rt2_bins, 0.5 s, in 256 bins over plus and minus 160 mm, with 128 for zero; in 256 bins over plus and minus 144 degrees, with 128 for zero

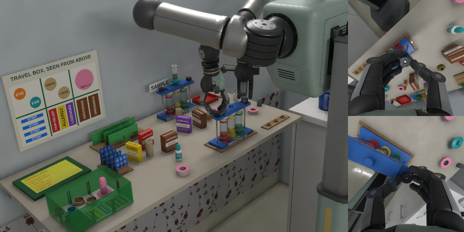R 386 -84 1066, 4 -5 -100, 56 -82 7, 22, tips 0 -18 144, 23 15 146, 0 21 146, -23 15 146. L 390 83 1066, -5 -6 -100, 66 75 -8, 21, tips 0 18 144, 23 -14 145, 0 -21 146, -23 -16 145. Base. Camera -643 1193 1759, 68 -59 -42, -68 -73 -6

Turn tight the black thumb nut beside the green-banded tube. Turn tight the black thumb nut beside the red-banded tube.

0 131 128 128 128 128 72 246 128 130 128 128 125 127 128 125 127 128 125 127 129 126 128 128 128 72 244 128 127 127 128 129 128 128 131 127 128 129 128 128 128 128
